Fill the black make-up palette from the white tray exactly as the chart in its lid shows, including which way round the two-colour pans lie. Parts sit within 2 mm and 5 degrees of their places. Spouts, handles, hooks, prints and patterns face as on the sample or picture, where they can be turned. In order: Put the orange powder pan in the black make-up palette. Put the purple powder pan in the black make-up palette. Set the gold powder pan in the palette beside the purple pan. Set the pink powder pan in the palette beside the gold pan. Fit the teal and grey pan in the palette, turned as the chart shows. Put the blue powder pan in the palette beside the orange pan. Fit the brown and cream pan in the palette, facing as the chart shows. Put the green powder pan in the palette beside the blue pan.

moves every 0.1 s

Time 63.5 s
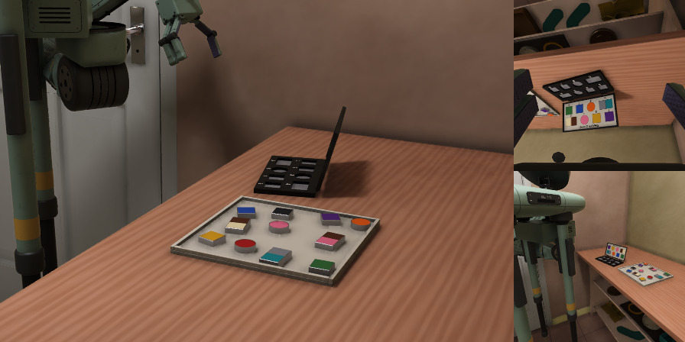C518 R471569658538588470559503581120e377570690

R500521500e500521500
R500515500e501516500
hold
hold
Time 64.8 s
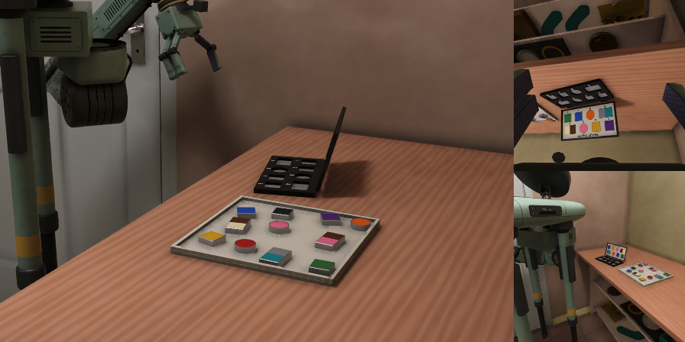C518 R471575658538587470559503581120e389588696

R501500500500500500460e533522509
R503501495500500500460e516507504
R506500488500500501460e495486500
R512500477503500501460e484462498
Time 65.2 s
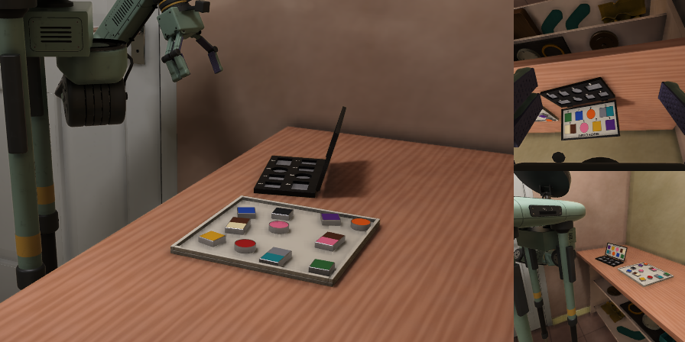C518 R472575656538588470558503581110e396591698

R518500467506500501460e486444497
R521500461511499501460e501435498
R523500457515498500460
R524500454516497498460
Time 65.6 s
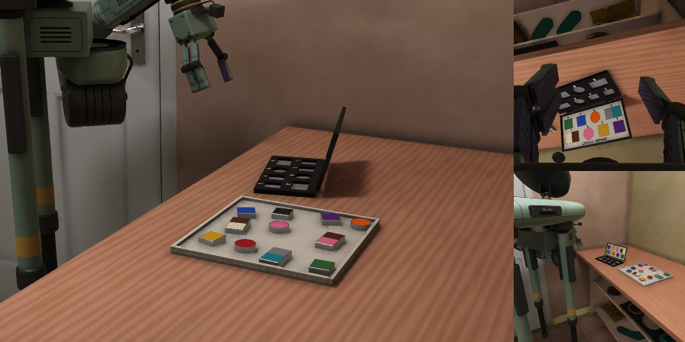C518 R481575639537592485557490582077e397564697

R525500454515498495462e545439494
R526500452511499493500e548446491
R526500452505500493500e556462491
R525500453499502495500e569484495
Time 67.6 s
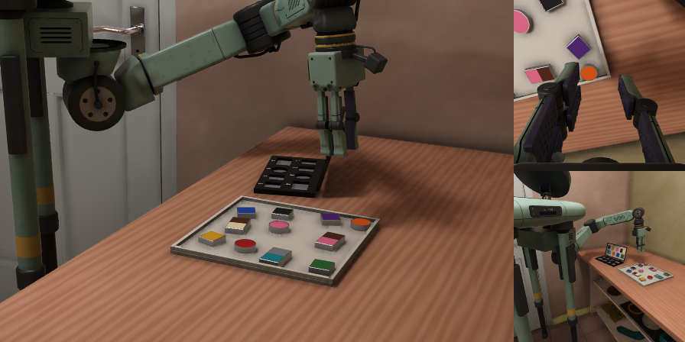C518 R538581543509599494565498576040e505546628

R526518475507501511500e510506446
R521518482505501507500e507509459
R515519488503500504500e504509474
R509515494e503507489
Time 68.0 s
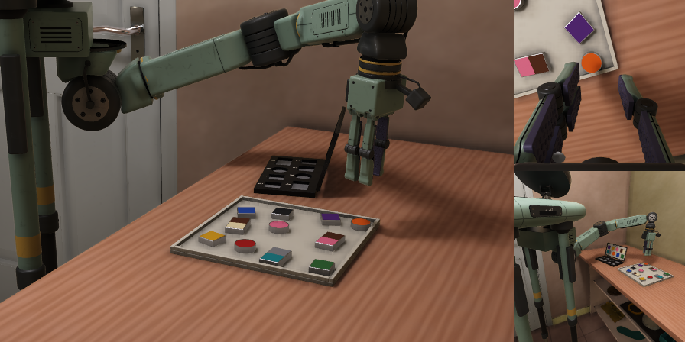C518 R546588534497600502566500575040e507549610

R504510497
R501505499
hold
hold
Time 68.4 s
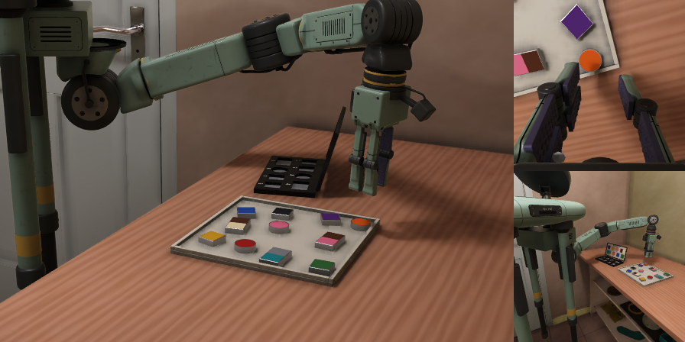C518 R547592533497600503565500576040e508551609

hold
R497505499499500499500
R494511499498500497500
R493516499
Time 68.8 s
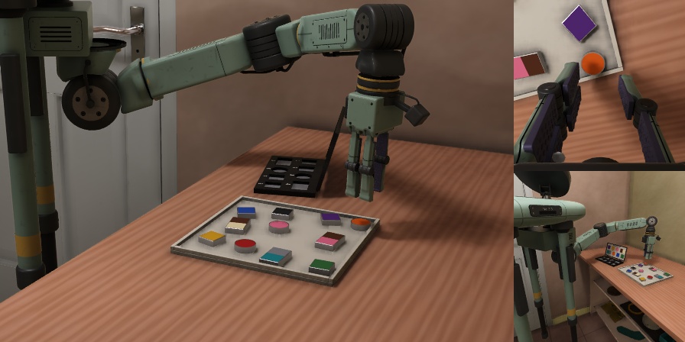C518 R546596533499600501565500576040e508552612

R493520498
R495519498
R497516499
R498513500
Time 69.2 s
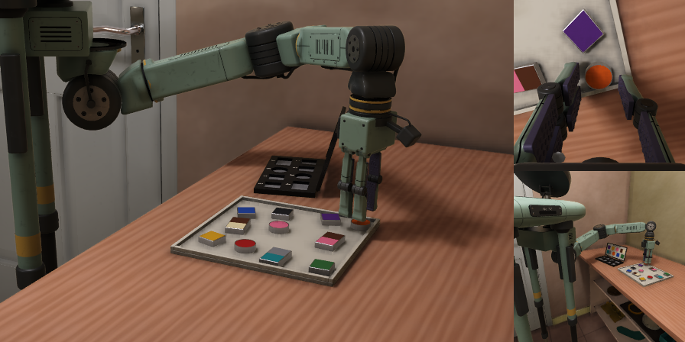C518 R544603532499600501565500576040e509555614

R499510500
hold
hold
R500500500
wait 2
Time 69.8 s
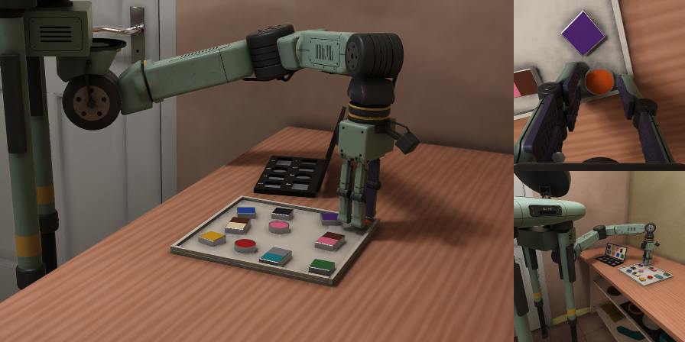C518 R544605532499600501565500576040e510556614

R500502500
R500504500
R500505500
R500504500
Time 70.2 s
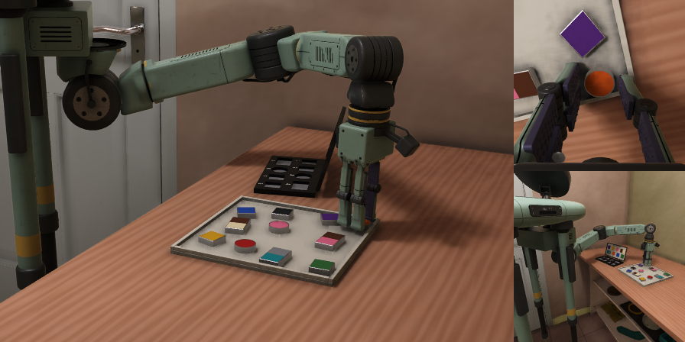C518 R544607532499600501565500576040e510557615

hold
R500501500
R500501500500500500488
hold
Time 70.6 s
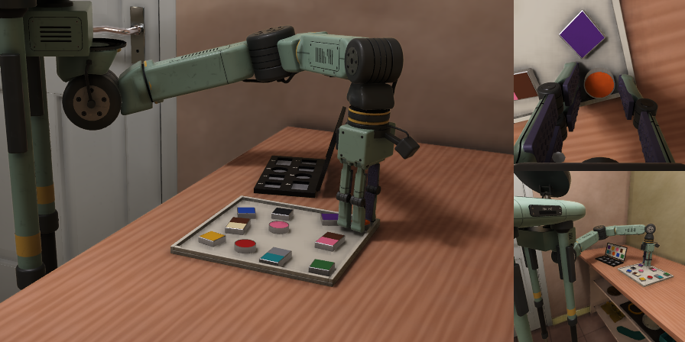C518 R544607532499600501565500576040e510557615

hold
hold
R500500500500500500494
hold
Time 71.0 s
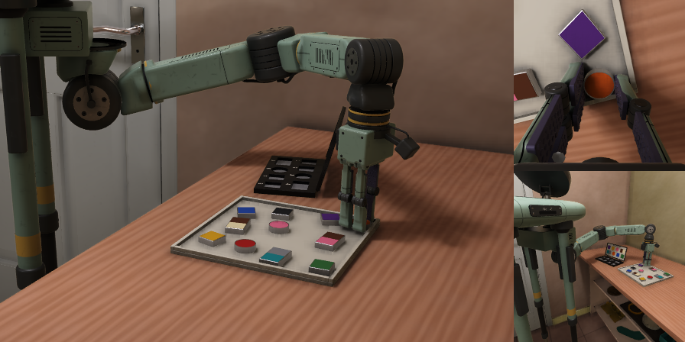C518 R544607532499600501565500576031e510557615

hold
hold
R500494500
R499486501500502500500
R494477504500508500500
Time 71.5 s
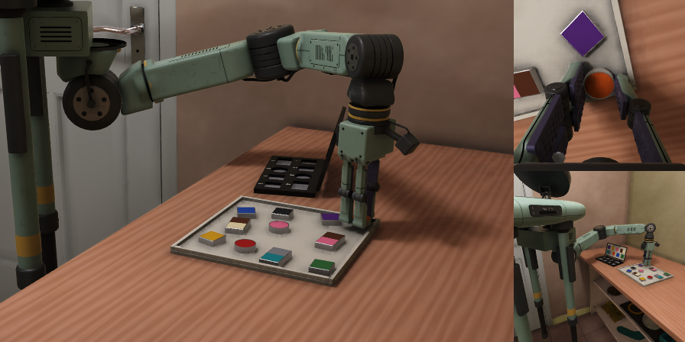C518 R543605532499600501566500575030e510556614

R488472509500515500500
R480473515499522500500
R474476520500528501500
R471481524500532501500
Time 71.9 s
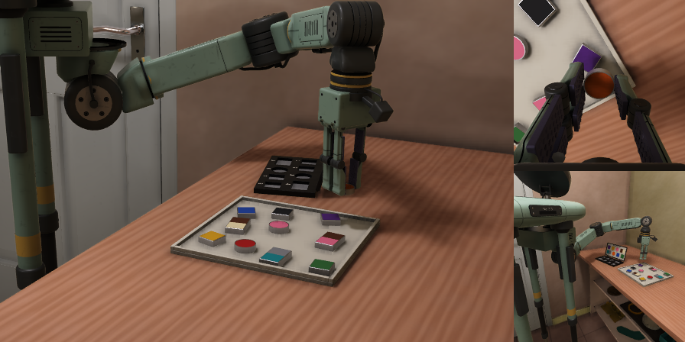C518 R537594537500600500583500555030e507551622

R471487525500532501500
R473492526500532501500
R475495526500532501500
R476496527500533501500e490498529
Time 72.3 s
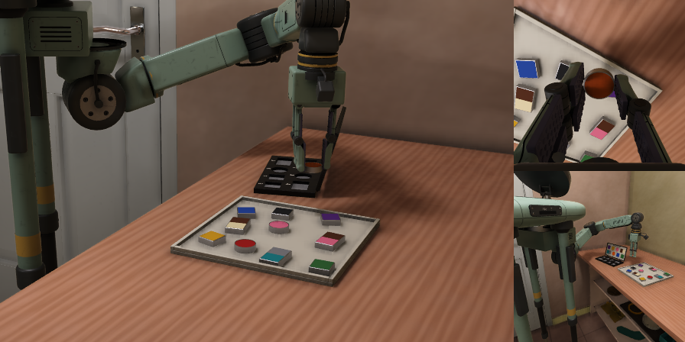C518 R525589549500600500600500510030e505552635

R478497527500532501500e489497528
R481498528500532501500e490503527
R484500529500532501500e486498529
R486500531501532500500e485499530
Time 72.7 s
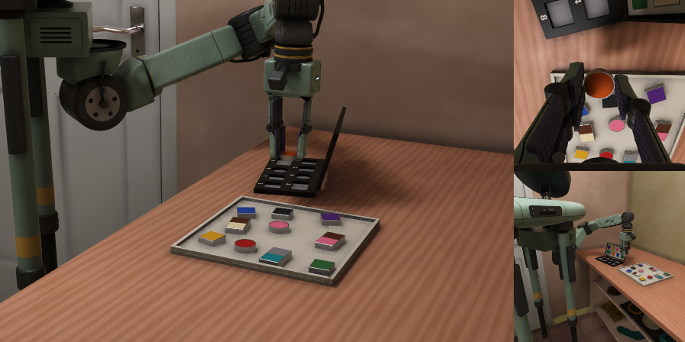C518 R515588563500600500589500455030e500551649

R489500532501531500500e482496530
R493502534500532500500e481501532
R496503535500532500500e479502531
R498505535501532501500e480505529
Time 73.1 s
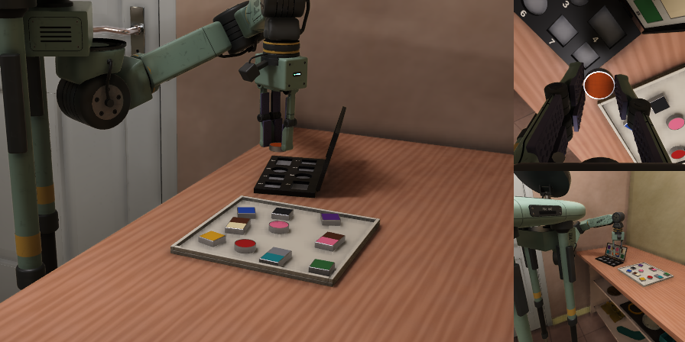C518 R512589578501600500558499418030e491551663

R500506536501531501500e478505528
R502510536500531500500e474503529
R503515536500531500500e473504528
R504518533500529500500e474503524
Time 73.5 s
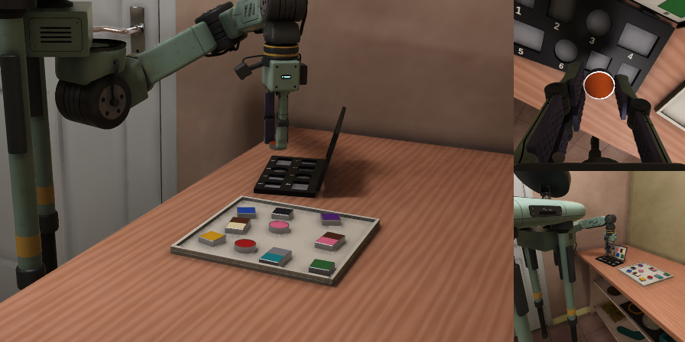C518 R513593594501600500514500401030e481553676

R504520528501525499500e479508520
R503521520501519499500e488514514
R502520513500513500500
R501514507500506500500
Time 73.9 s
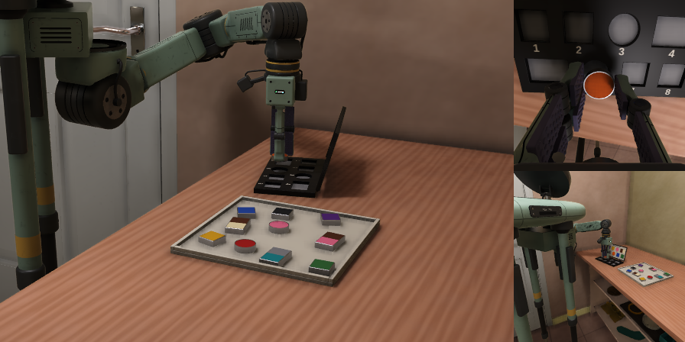C518 R514602603501600500484500401030e474559683

R500509503
R500504500
hold
hold
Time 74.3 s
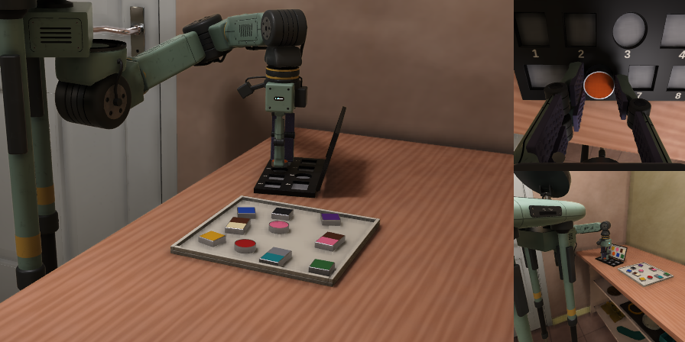C518 R514605604501600500483500402030e474560684

R500500500
R500501500
R500503500
R500505500
R500505500
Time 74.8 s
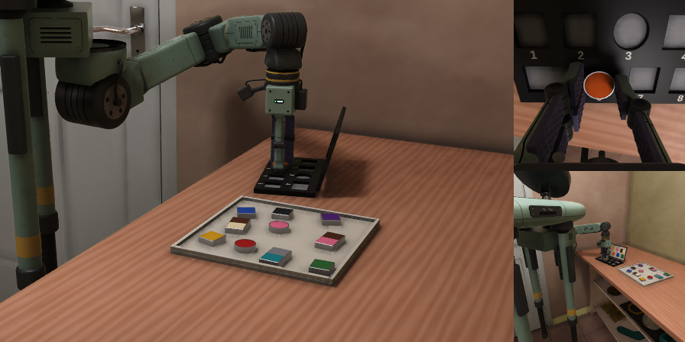C518 R514606604501600500483500402030e474561684

R500505499
R500504499
R500503500
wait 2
R500501500500500500510
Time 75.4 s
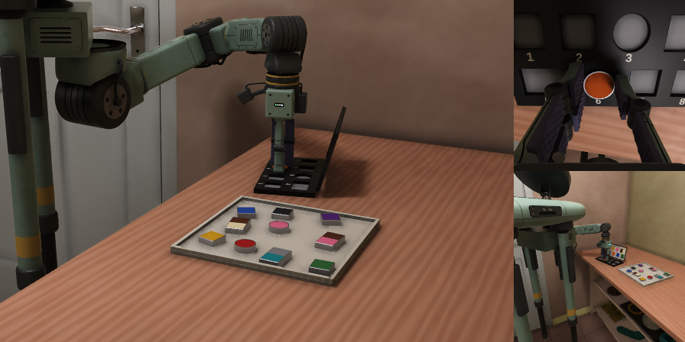C518 R514608604501600500483500402030e474562684

R500501500500500500506
hold
hold
hold
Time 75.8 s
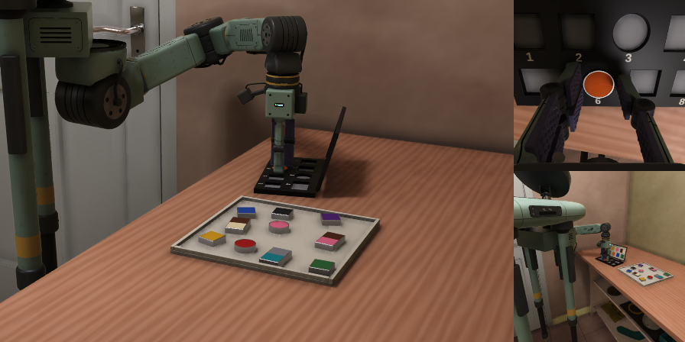C518 R514608604501600500483500401036e474561684

hold
R500499501
R500494500
R500487497
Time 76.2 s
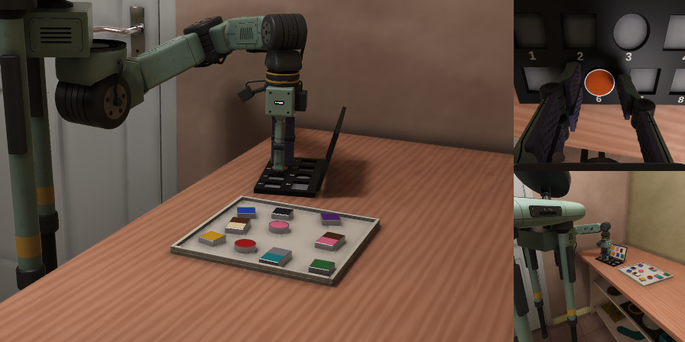C518 R514607604501600500483500401037e474561684

R500479488500500498500
R501475478499499495500
R502476465498498490500
R503481457496497486500
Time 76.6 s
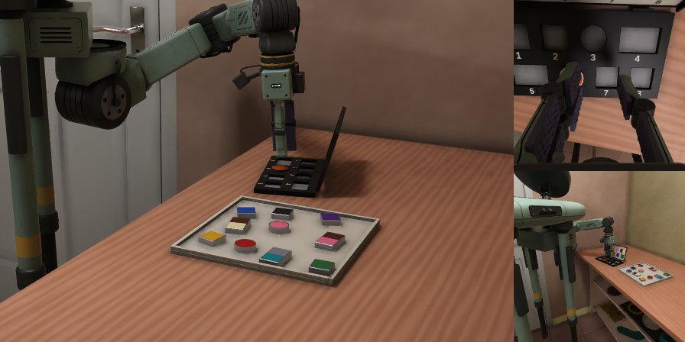C518 R515596592512599498485500401037e478554678

R502485453493497484500
R502488453491497485500
R503491451491496490500
R505493447492496496500
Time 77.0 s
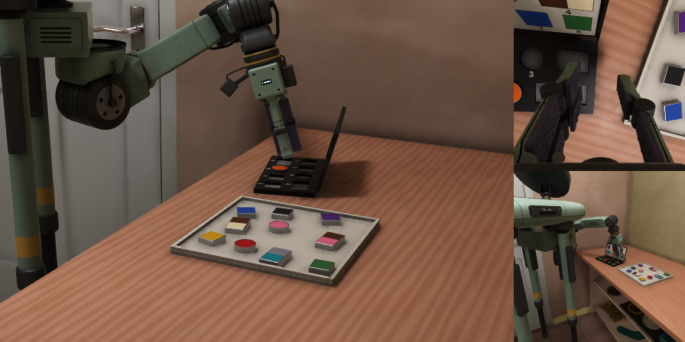C518 R516591570530594487490490401037e485547669

R510496448496497503500e537504455
R515500450500497509500e540509447
R521505455504496513500e533502442
R525508460507496514500
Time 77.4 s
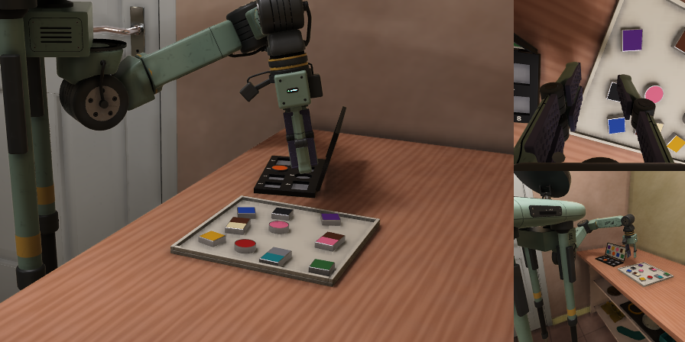C518 R521591551519598490496490401037e500548646

R526513467508497512500
R524517473506498509500
R517519482503498505500
R511520489502499502500
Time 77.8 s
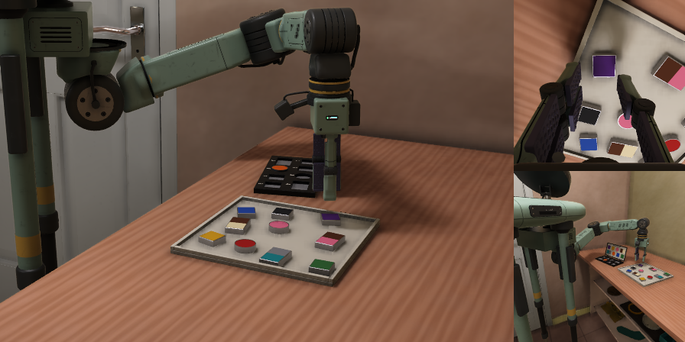C518 R531598538504600500501500400037e507550625

R505516495
R502510499
R500504500
hold
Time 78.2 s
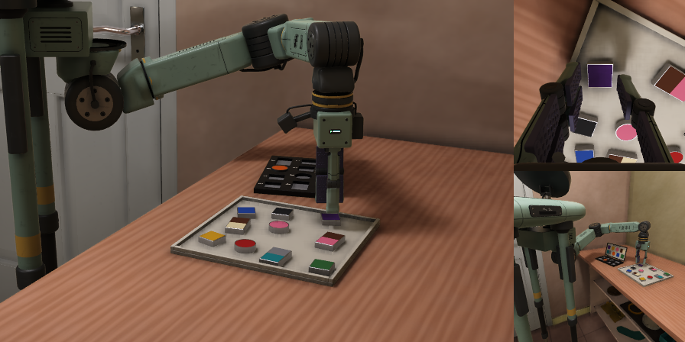C518 R532602537505600501501501400037e508553624

hold
hold
R501502501
R501504501500499501500
R501506500500499502500
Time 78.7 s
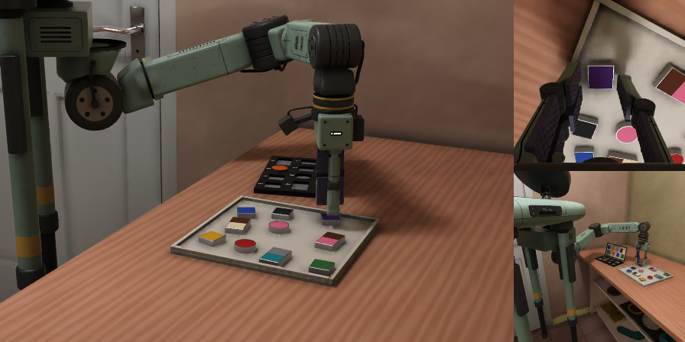C518 R532603537504600501501501400037e508553624

R501506500500500502500
R501505500500500502500
R500505500
R500506500
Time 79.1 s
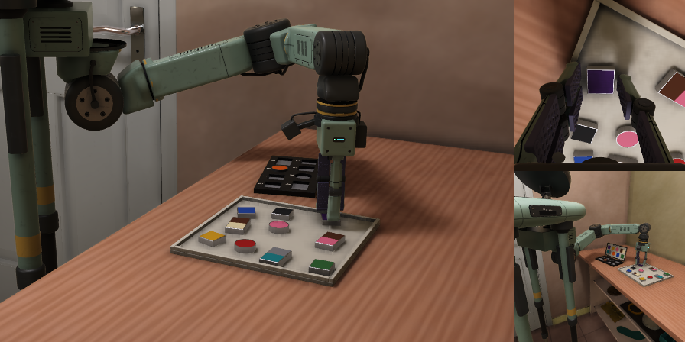C518 R533605537501600501502501400037e508555624

R500506500
R500504500
hold
hold
R500500500500500500486
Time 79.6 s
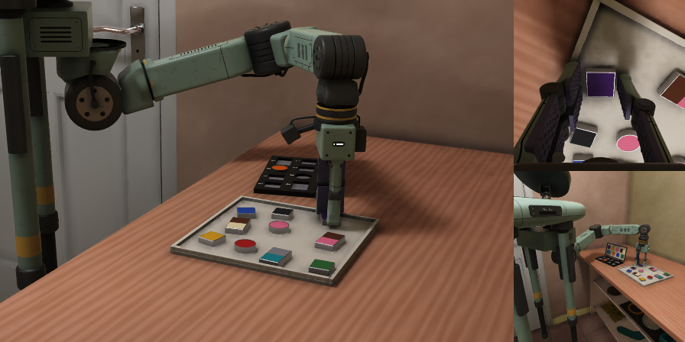C518 R533607537501600501502501400037e509556624

hold
hold
hold
hold
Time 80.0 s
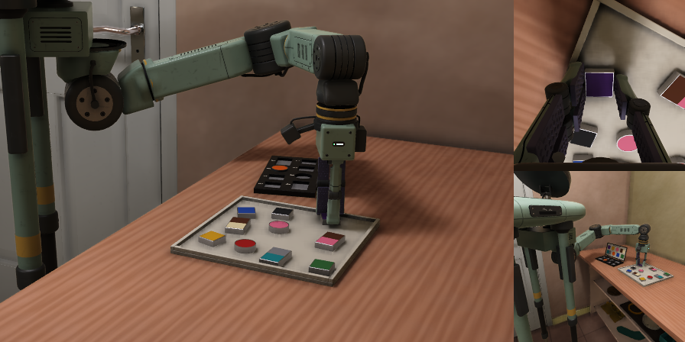C518 R533607537501600501502501400029e509556624

hold
R500500500500500500490
hold
hold
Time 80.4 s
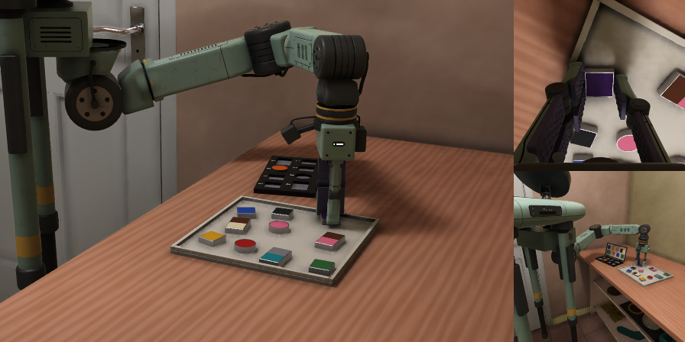C518 R533607537501600501502501400029e509556624

hold
hold
R500494500
R498487502
R492480507
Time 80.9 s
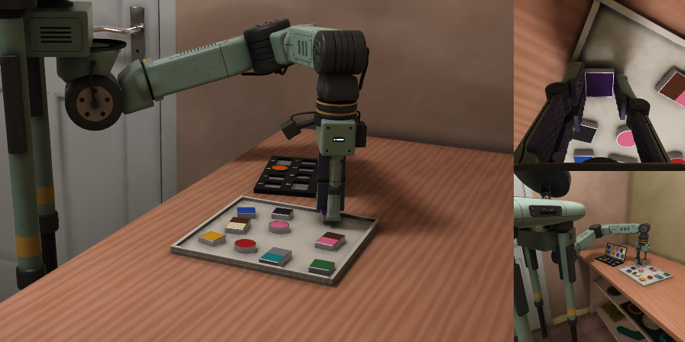C518 R532604538501600501502501400029e508554624

R485477515500501500500
R477477526500502500500
R471479535500503501500
R473484542500503501500
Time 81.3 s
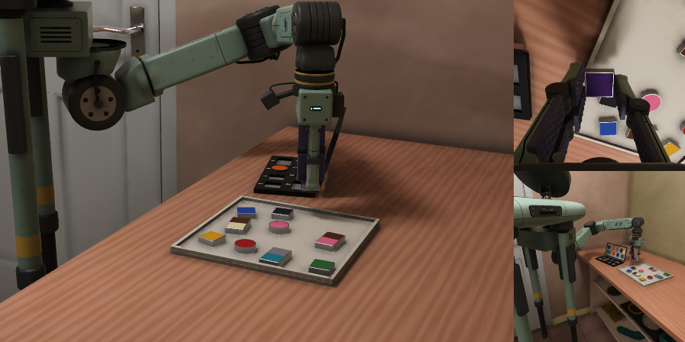C518 R523595548502600500499500400029e504549636

R479489546500503501500
R488493550501503501500
R495497554501504501500
R503501554500504501500
